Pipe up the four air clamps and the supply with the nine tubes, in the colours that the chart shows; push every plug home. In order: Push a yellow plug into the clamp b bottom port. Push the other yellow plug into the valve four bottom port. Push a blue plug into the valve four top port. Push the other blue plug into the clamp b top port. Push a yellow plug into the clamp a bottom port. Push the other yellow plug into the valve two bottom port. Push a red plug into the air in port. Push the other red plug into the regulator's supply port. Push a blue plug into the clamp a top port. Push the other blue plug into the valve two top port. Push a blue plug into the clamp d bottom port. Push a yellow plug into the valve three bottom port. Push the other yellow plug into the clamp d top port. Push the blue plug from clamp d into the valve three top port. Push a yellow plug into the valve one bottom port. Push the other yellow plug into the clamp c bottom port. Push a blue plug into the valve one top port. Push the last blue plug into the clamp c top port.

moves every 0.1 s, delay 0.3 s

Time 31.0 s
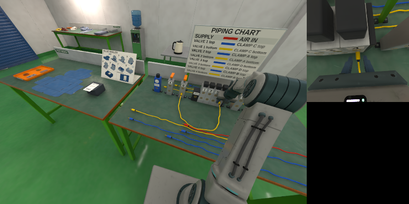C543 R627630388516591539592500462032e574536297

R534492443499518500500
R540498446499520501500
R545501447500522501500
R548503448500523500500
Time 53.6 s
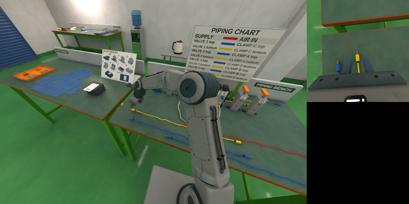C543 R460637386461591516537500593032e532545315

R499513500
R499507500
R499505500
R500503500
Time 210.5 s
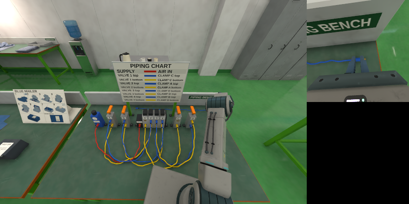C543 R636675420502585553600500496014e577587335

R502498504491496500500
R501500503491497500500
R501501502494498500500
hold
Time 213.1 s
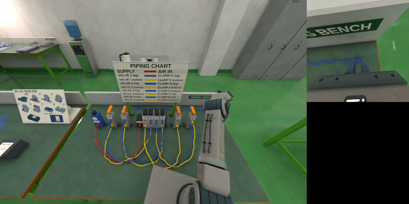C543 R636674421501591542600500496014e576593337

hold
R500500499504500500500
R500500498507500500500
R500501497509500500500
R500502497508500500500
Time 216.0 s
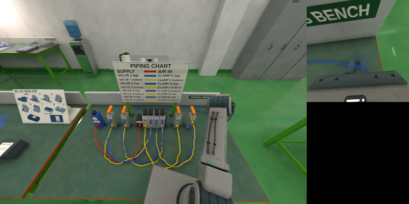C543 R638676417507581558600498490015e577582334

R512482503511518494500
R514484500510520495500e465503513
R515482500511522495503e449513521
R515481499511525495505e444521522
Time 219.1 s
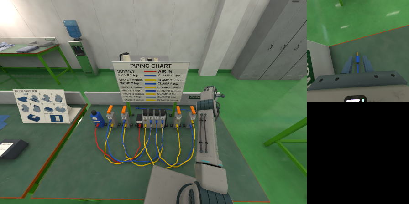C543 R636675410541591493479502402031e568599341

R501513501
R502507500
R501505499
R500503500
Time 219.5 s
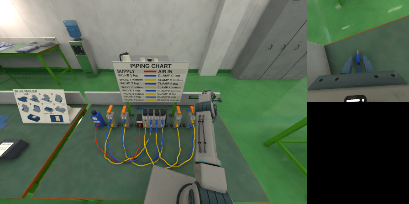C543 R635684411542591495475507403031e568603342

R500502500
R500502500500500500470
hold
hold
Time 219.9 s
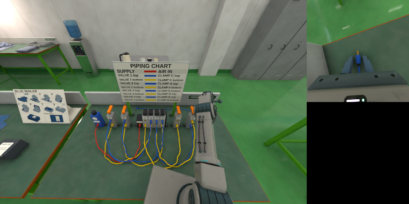C543 R636685411542590495475507403031e568604342

hold
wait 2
R503493500
R507483500
R512464499500497499500
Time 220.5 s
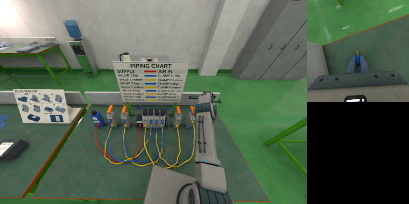C543 R636685411542590496475507403013e568604342

R514449498499493498500
R514435498497489497500
R513431497496485496500
R512429495496482496500
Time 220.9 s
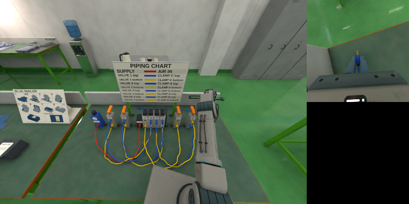C543 R639673410544590497479507402013e569596340

R511430491496481497500
R508434481497479501500
R505440470497477505500
R503445458497475508500
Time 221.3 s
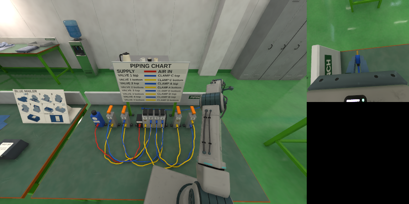C543 R644646408548588503503502400013e568577335

R501448452496474510500
R500450449495474511500
R500450449494474512500
R500450449493473511500
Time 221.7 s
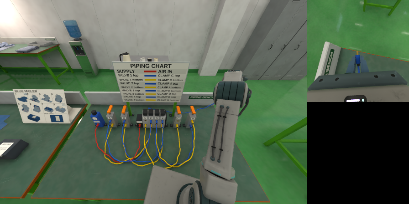C543 R646623393537592514536500407013e571552318

R501451448492473511500
R500451446490473510500
R499452445489472510500
R498453443488471509500
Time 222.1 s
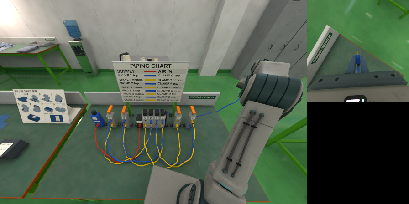C543 R645603373518597516567500426013e576539299

R498454441487471508500
R497453440485470506500
R496456441485471505500
R490465450486474504500
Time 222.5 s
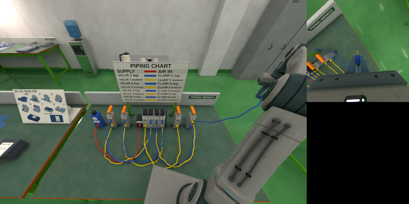C543 R644585350502600504590500457013e578534289

R481479461488479502500
R466502481492487501500
R455520496
R466520503498499500500
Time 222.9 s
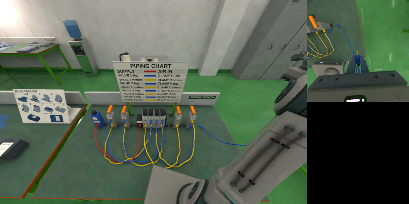C543 R640571330499599487600500492013e575530282

hold
R500501501
hold
hold
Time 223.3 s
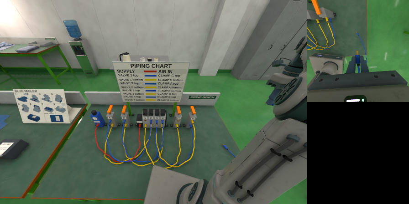C543 R628576329500599483600499497013e567525277

hold
R496503501
R477516505
R455530509501501500500
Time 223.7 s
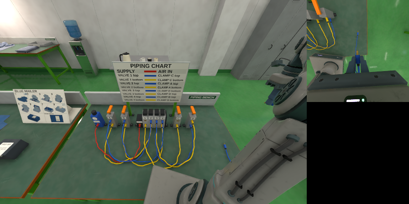C543 R628576329500599483600500497013e567525277

R441538512
R439540512
R441540513
R441540512501501501500
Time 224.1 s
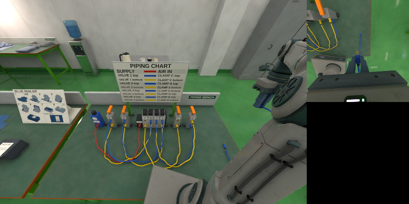C543 R614586332500599484600499496013e560522273

R440540512
R440540512501501500500
R441540513
R441540513501501501500
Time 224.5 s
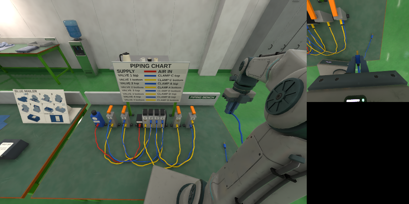C543 R590603337499599485600500495013e553521271

R441540512501501501500
R441540511
R441539511502501500500
R439537510504501500500
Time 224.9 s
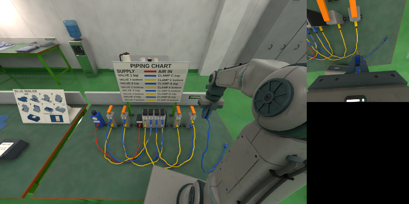C543 R567619342499599485600500494013e550522274

R437532505508500500500
R435528500512499500500
R433524496516498500500
R432522494518498500500
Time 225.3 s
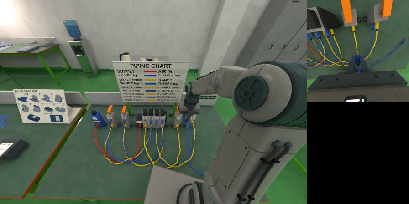C543 R542634346500600490600499493013e546523281

R433521494519498500500
R435520495518498500500
R439519501516498500500
R443518507515498500500
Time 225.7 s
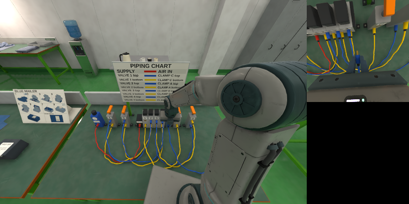C543 R516644345501599513600500495013e538523280

R447519516513499500500e455514516
R452520526512500500500
R464521532509500500500
R478521532506500500500
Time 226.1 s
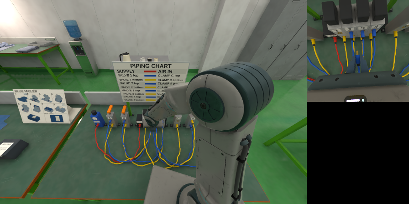C543 R493651347501594533600500498013e523527284

R492518526
R500513519
R501508511
hold
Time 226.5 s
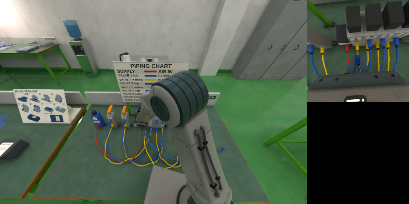C543 R482660359501591541600500498013e508535292

R501500501501500500500
hold
hold
hold
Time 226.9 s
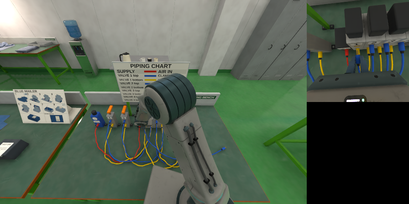C543 R482662361501591542600500498013e506537293

hold
R500499502
R500498505
R501498506
R501499506
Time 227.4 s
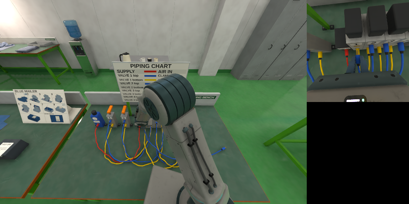C543 R482662361501591542600500498013e506537293

R500500505
R500502506
R500502506
R500501506
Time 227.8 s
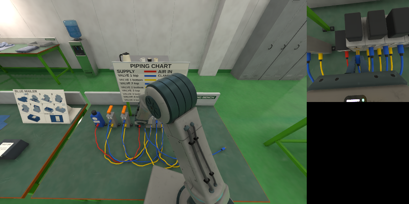C543 R482661364501591542600500498013e507537295

R500500506
R501500507
R500500508
R500500509
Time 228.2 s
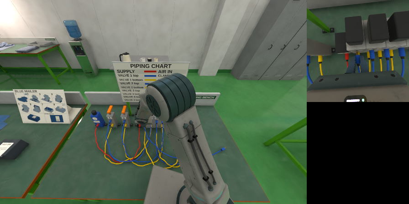C543 R482662366501591542600500498013e508538297

R500500510
R500500512
R500500513
R500499515
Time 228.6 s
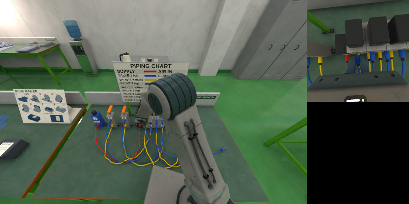C543 R482662368501591542600499498013e509539299

R500499514
R500500501501500500500
hold
hold
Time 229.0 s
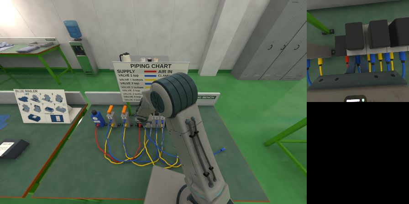C543 R482662369502591540600499498013e510539301

hold
hold
hold
R500500501502500501519
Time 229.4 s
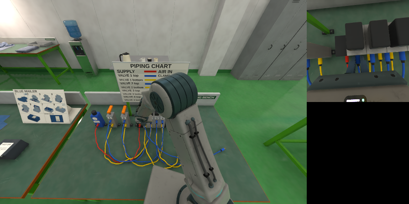C543 R482662368502591541600499498013e510539299

R500499500
R500492494
R502484489500501499500
R508477478499504498500
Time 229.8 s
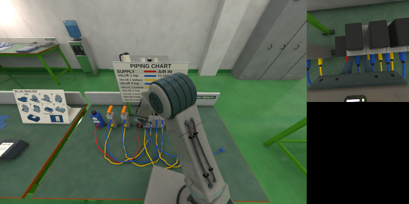C543 R482662368501591542600500498032e508539298

R517476468498509496500
R532482457496516493500
R546490453495521490500
R558496460495522492500
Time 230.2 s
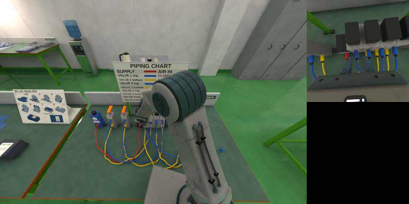C543 R485654360505591541600498492032e513532290

R565497470496519495500
R572496480497517498500
R574495486499515500500
R573495488499514501500
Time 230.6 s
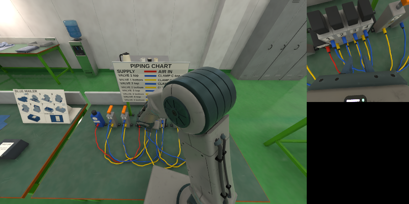C543 R506651345524592532593487466032e519527282

R572495488499513501500
R572495488500513501500
R572495489500513501500
R573495489500513501500
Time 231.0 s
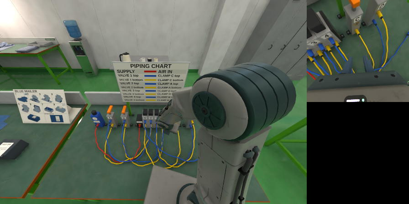C543 R535649339528593525585488449032e530523276

R573495489500513501500
R572494489500513501500
R572494488500513501500
R572494489500513501500
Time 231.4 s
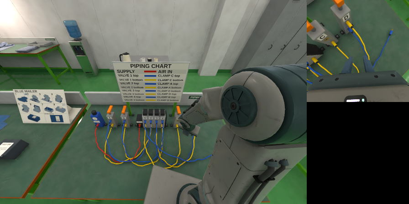C543 R564648334530593520575490435032e539521273

R572496489500513501500
R568501490501513501500
R562510490502512500500
R550526491504511499500
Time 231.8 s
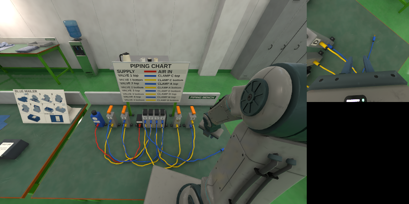C543 R592646330531594514562491422032e547521274

R538541493505511498500
R529551494506511497500
R525552495506511497500
R519542495505509497500
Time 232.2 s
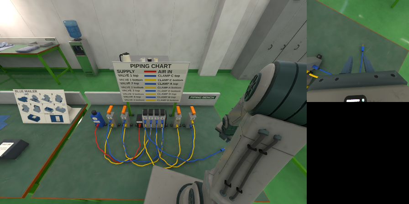C543 R613655326534593513549495413032e557527287

R513530497504506498500
R506515499
hold
hold
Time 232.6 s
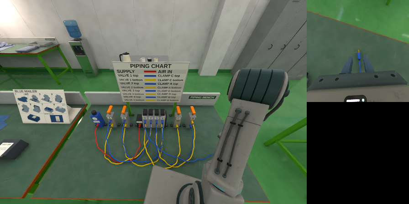C543 R622671323539591515537499407032e563538305

R499500500
hold
hold
hold
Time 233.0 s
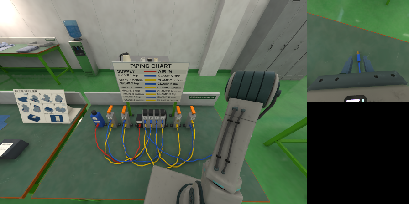C543 R623673324539591516537500407032e564540307

R499500501
hold
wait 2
R499510499
R499520499500500500497
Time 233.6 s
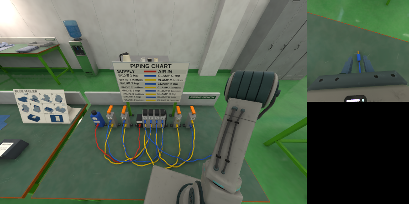C543 R622673324539591516537500407032e564540307

R500528499
R501528500
R501522500
R502513500
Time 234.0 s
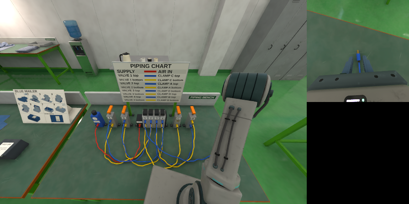C543 R622679323539591515537500407029e566545312

R502507500
R501505500
R500504500500499500500
hold
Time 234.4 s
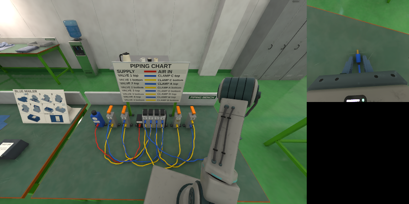C543 R623686324539591515537500407029e568551318

hold
R500502500500500500471
hold
hold
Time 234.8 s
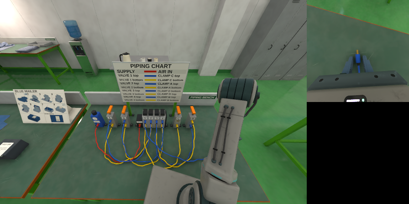C543 R623687324539591516538500407029e569552318

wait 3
R497493501500498500500
R494481502500496500500
R488464503500494500500
R482452504500492500500
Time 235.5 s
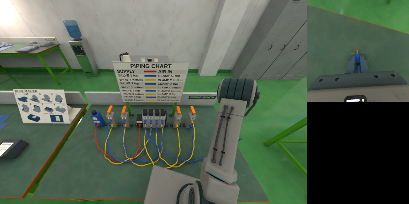C543 R623686324539591516538500407013e568551318

R473448506500491500500
R465450507500492500500
R459457508500493500500
R457463509500494500500
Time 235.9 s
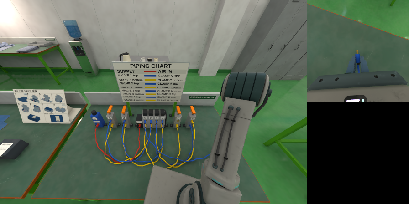C543 R617672325538591520546500411013e560536303

R454470514500493500500
R450477522500491500500
R445486529500488500500
R443493535500485500500
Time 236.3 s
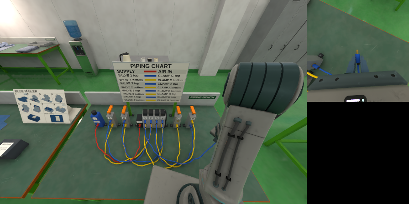C543 R601655328536590523555500416013e543525286

R443498538500483500500
R444500539500482500500
R447503533500479501500
R453505524500475501500
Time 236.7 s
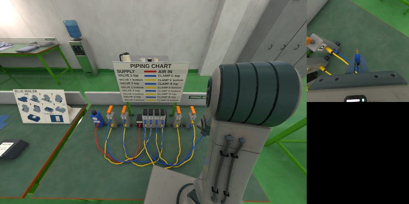C543 R579650340531590529568500427013e531525283

R460507513500471501500
R465509504500468501500
R470511501500468501500
R475512503500471501500
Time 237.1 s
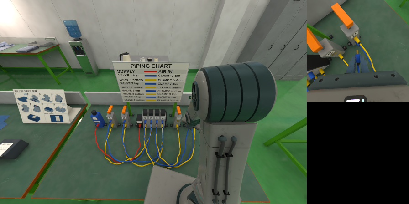C543 R559651352521591537587500451013e531525284

R482515508500478501500
R490518514500488501500
R496518515500495500500
R499514513e494510520
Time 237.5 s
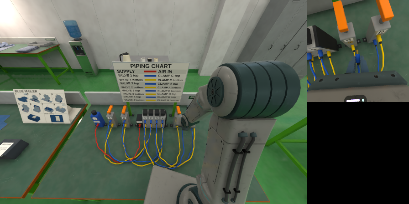C543 R548655354504591542600500490013e541526288

R500508507e494506512
R501503503e497503505
Re499500501
hold
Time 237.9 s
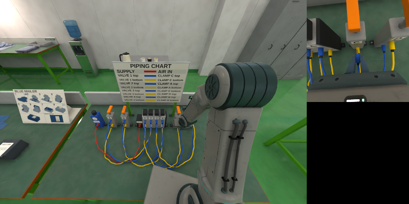C543 R546662359501591542600500498013e541530296

hold
hold
hold
hold
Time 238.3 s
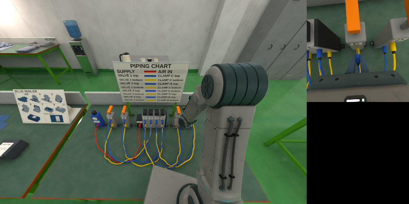C543 R546662360501591542600500498013e540530297

R500499499
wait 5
R501500501
R501499503
R501499505
R500499506
